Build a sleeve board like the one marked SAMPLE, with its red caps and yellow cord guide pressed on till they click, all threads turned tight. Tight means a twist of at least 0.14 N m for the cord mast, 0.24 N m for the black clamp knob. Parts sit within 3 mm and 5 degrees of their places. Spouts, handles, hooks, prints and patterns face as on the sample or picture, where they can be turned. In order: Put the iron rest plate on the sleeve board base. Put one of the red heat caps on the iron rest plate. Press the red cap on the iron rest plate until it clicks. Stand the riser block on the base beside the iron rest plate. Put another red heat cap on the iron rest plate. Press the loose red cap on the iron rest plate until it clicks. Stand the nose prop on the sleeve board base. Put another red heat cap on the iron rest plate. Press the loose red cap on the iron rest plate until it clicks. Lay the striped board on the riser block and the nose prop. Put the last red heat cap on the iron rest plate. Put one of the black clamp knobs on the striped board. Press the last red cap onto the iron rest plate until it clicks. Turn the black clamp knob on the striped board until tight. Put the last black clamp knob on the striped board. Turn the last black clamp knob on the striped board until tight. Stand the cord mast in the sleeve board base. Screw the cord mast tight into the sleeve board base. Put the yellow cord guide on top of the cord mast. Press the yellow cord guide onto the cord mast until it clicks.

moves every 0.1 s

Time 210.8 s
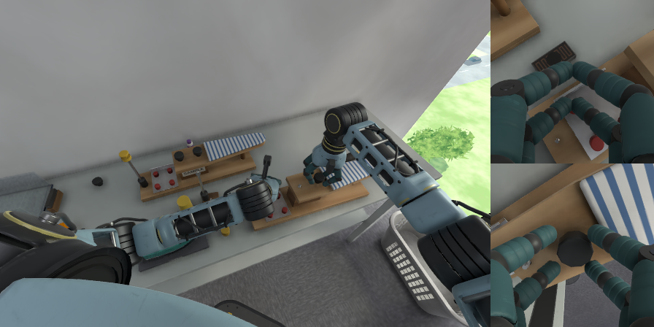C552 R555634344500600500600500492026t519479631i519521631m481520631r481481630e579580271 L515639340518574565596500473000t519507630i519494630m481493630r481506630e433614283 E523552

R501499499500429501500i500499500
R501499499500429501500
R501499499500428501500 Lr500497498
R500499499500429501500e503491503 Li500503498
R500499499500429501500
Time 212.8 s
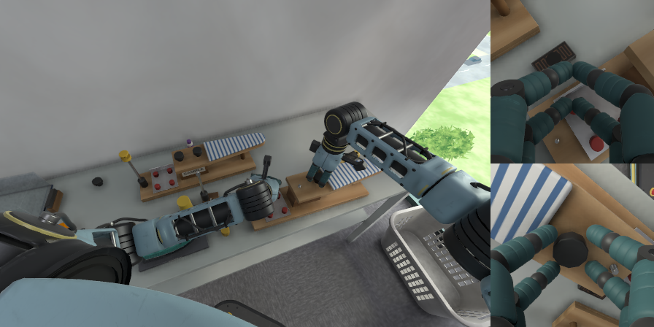C552 R555634344500600500450501413023t519480631i519520631m481520631r481480630e584570273 L515639340518574565596500473000t519507630i519494631m481494630r481507630e433614283 E523552

R500500499500463500500
R500500498500485500500i500496500m500496500
R500500498500512500500t500504500i500496500m500496500r500504500
R500500498500535500500t500504500i500496500m500496500
R500500499500554499500t500499500i500496500m500496500r500503500e497501501
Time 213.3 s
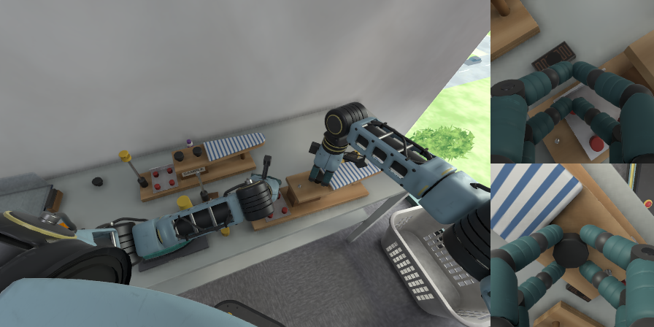C552 R555634344500600500456500410013t519485631i519514631m481514631r481486630e584571273 L515639340518574565596500473000t519507630i519494631m481494630r481507630e433614283 E523552

R499500499500564499500i500496500m500496500r500503500
R499499499500569499500i500501500m500496500r500498501
R500499498500571499500m500496500 L500499499
R500500498500571499500m500495500
R501500498500571499500i500500501m500499500r500501500e497503500
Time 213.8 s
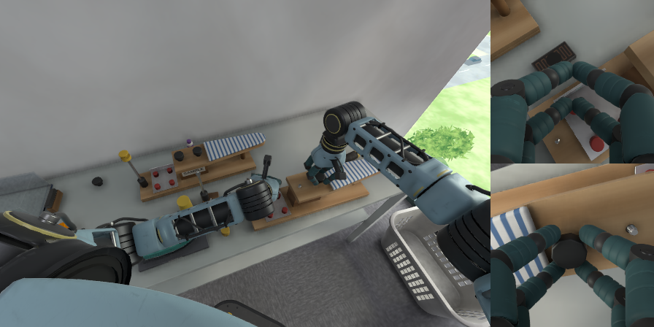C552 R555634344501600500400501501015t519483631i519514631m481509631r481485631e583572273 L515639340518574565596500473000t519507630i519494631m481494630r481507630e433614283 E523552

R501500498501571500500t500503499i500494498m500495498r500506498 Li500503498
R501500497501572499500t500506498i500489496m500491495r500511496
R500500497500571500500t500508497i500487494m500487493r500513494
R500500497500571500500r500512495 Lr500496499
R499499497500571500500i500491496e497503500
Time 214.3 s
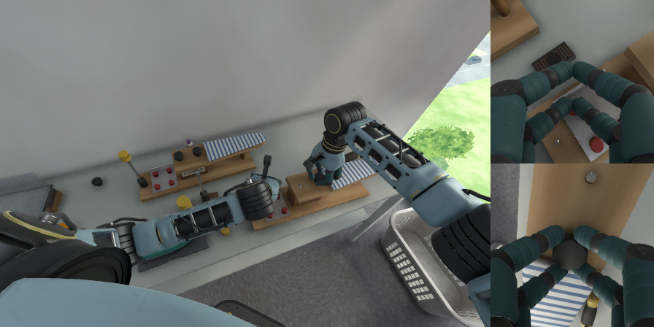C552 R555634344501600500453501588007t519487629i519509629m481508630r481488630e582574272 L515639340518574565596500473000t519507630i519494630m481494630r481507630e433614283 E523552

R499499497500571499500m500488495
R499499497500571499500
R499499497500571500500
R498499497500571500500
R498499497500571500500e497505499
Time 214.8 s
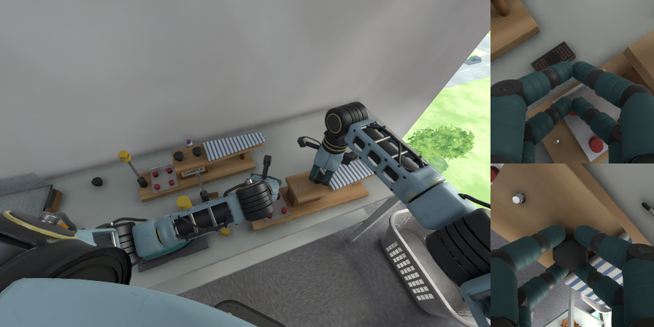C552 R556634344500600499555501583006t519487629i519510630m481509631r481489630e581576272 L515639340518574565596500473000t519507630i519494630m481493630r481506631e433614283 E523552

R498499497500571499500
R498499498500571499500t500504499m500487494
R497500498500571499500
R497500498500571499500
R497500499500571499500i500490496e495505499
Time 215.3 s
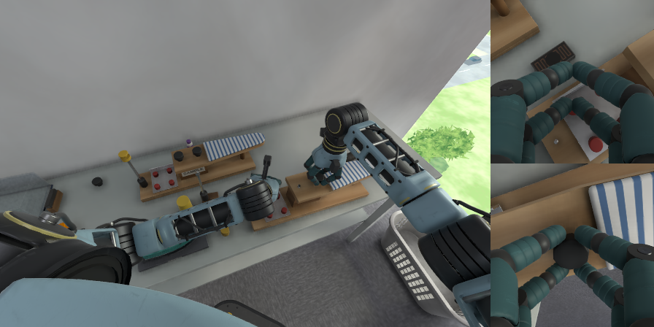C552 R555634344500600499600500491006t519487629i519510630m481509631r481489630e579579271 L515639340518574565596500473000t519507630i519494630m481493630r481506631e433614283 E523552

R497500499501570499500i500491496
R497500499501565499500
R498500499500556500500
R498500499500537500500i500490496
R498500500500519500500
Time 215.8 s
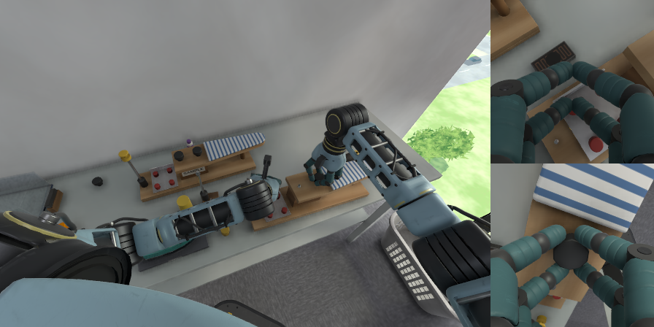C552 R556634344500600500563500423006t519487629i519510630m481509631r481489630e578582270 L515639340518574565596500473000t519507630i519494630m481493630r481506631e433614284 E523552

hold
hold
hold
R497499500t499502499i500493497m500490496r500507497
R497498500500496500500t500501500i500498499m500497499r500502499
R497498500500481500500t500499500i500501500m500501500r500499500
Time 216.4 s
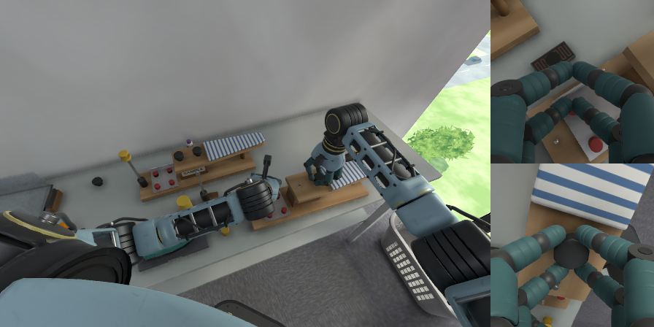C552 R555634344500600500560500420008t519487630i519511630m481510631r481489630e577582271 L515639340518574565596500473000t519507630i519494630m481493630r481506631e433614284 E523552

R497498500500463500500t500497500i500503500m500503500r500497500
R498498500500445501500t500495500i500503500m500504500r500496500e503491503
R498498499500435501500 Lr500497498
R500499499500430501500t500499500m500502499
R500499499500429501500t500501500i500498499
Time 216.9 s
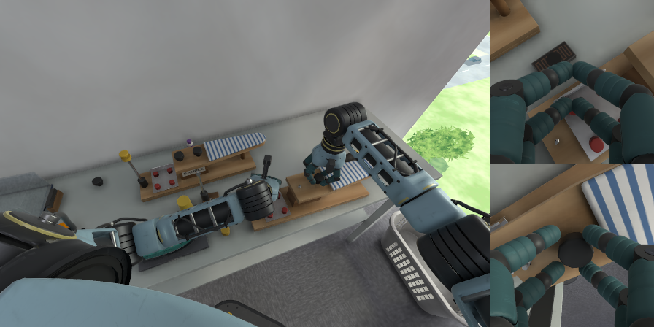C552 R555634344500600499600500493017t519483630i519516631m481514631r481485630e579580271 L515639340518574565596500473000t519507630i519494630m481494630r481507630e433614283 E523552

R500499499500429501500r500499500
R500499500500429501500i500498499e503490503
R500499500500429501500i500498499
R500499500500429501500
R499498500500429501500i500500499
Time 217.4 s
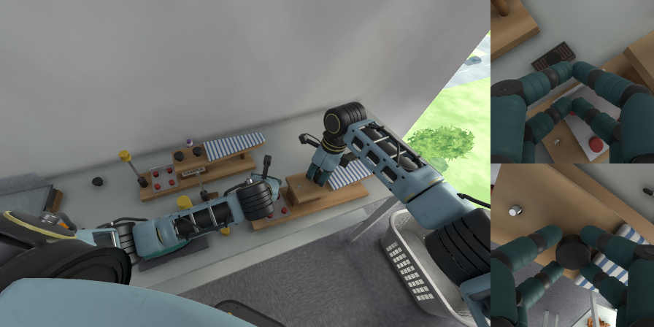C552 R555634344501600499554500584014t519484630i519514629m481514630r481484630e580577272 L515639340518574565596500473000t519507630i519494630m481494630r481507630e433614283 E523552

R499498499500429501500i500501500
R499499499500428501500
R499499499500428501500e502492502
R499499499500429501500
R499499499500429501500
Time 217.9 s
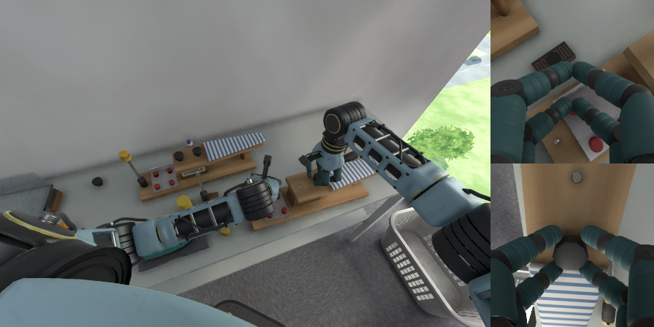C552 R555634344501600500451501587015t519484630i519515629m481514630r481483630e582574272 L515639340518574565596500473000t519507630i519494630m481494630r481507630e433614283 E523552

R500499499500429501500
R500499499500429500500
R500499499500429500500r500502499
R500500498500429500500e501493502
R500499498500428500500r500501500
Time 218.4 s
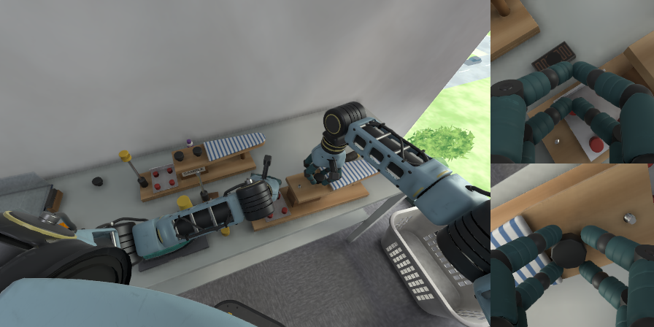C552 R555634344501600500400501498015t519484629i519515629m481514630r481484630e583572273 L515639340518574565596500473000t519507630i519494630m481494630r481507630e433614283 E523552

R500499499500429500500
R500499499500429501500
R500500499500430501500
R500499499500434501500
R499499499500443500500t499496502i500499502m500497501r500503501
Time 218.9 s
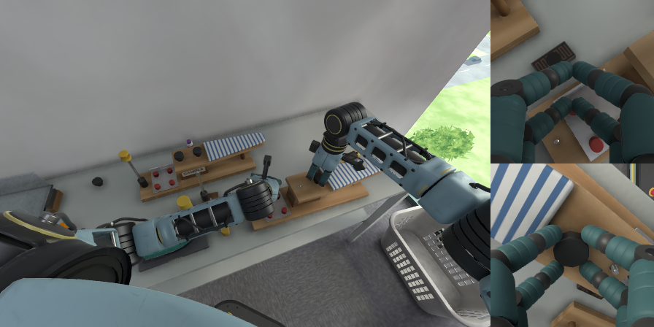C552 R555634344500600500451500413015t519484630i519516630m481514630r481484630e583571273 L515639340518574565596500473000t519507630i519494630m481494630r481507630e433614283 E523552

R499499499500462500500
R500500499500484500500i500503501
R500501499500513500500t500499500i500502500m500496500r500504500e499498501
R500501499500536500500m500495500r500505500
R500500499500554499500m500495500r500505500
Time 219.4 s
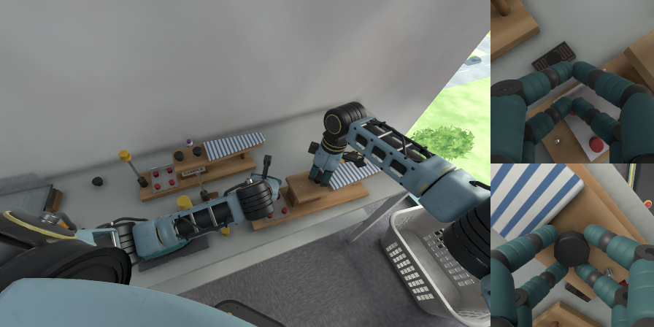C552 R555634344500600500449500414021t518481631i519518631m481509631r481489631e583570273 L515639340518574565596500473000t519507630i519494630m481494630r481507630e433614283 E523552

R500499499500564499500m500495500r500505500
R500499498500569499500m500496500r500505500
R500500498500571499500i500499500m500499500r500501500
R501500498500571499500t500504499i500494498m500494497r500504498e498502499
R501500498500571499500t500508498i500489496m500489494r500509495
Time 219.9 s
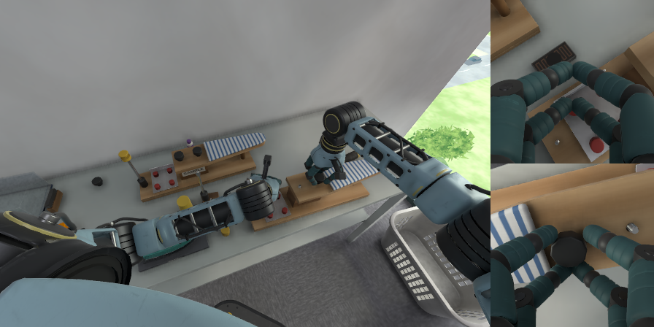C552 R555634344501600500400501500018t519481631i519516630m481506631r481493631e582572273 L515639340518574565596500473000t519507630i519494630m481494630r481507630e433614283 E523552

R501500497500571500500t500509497i500487495m500487493r500512494
R499500497500571500500
R499499496500571500500t500507498i500491497m500487494
R498499496500571499500
R498499497500572499500e497503500
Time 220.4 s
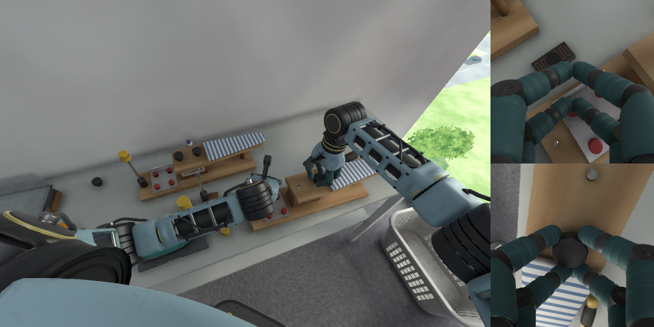C552 R555634344501600499452501588013t519484630i519513630m481505631r481494630e581574272 L515639340518574565596500473000t519507630i519494630m481494630r481507630e433614283 E523552

R498499498500571499500i500491497
R498499498500571499500t500507498r500512495
R497500498501571500500
R497500499501571500500
R497500499501571500500 Lr500496499
